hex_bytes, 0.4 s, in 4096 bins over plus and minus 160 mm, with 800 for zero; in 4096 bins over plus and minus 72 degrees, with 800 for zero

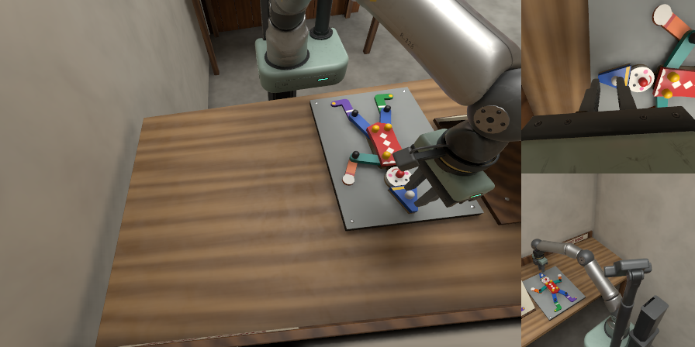R 260 436 198, 0 100 0, -23 0 97, 25. Camera 517, -8 86 51, 100 9 0

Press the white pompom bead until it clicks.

8088077AA800800800696
